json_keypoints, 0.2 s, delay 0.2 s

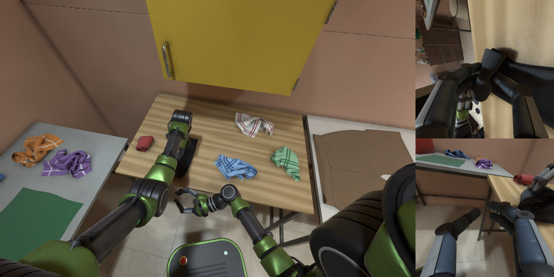R 367 79 800, 48 85 -21, 87 -42 26, 14, tips 0 -16 145, 12 15 147, -12 15 147. L 528 89 822, -60 44 -67, 54 -40 -74, 11, tips 0 15 145, 12 -12 147, -12 -15 147. Base. Head -9 54. Camera 106 -12 1595, 57 -9 -82, -15 -99 0
{"right": {"points": [309.8, -23.2, 825.1, 352.3, 86.4, 795.7, 381.7, 72.2, 804.4], "thumb": [0.0, -15.8, 145.4], "index": [11.5, 15.1, 146.7], "middle": [-11.5, 15.1, 146.8]}, "left": {"points": [599.7, 35.7, 902.1, 536.6, 82.4, 810.1, 519.7, 94.8, 833.3], "thumb": [0.0, 14.6, 145.5], "index": [11.5, -12.3, 146.7], "middle": [-11.5, -15.2, 146.9]}, "base": [0.0, 0.0, 0.000], "head": [-0.152, 0.951]}

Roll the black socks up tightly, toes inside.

{"right": {"points": [309.7, -23.1, 825.2, 352.2, 86.5, 795.7, 381.6, 72.2, 804.4], "thumb": [0.0, -16.6, 146.0], "index": [11.5, 15.2, 146.8], "middle": [-11.5, 14.6, 146.9]}, "left": {"points": [588.8, 43.3, 920.3, 547.9, 73.4, 809.6, 520.7, 93.4, 832.7], "thumb": [0.0, 19.2, 145.3], "index": [11.5, -18.9, 146.4], "middle": [-11.5, -18.1, 146.7]}, "base": [0.2, 0.0, 0.000], "head": [-0.152, 0.949]}
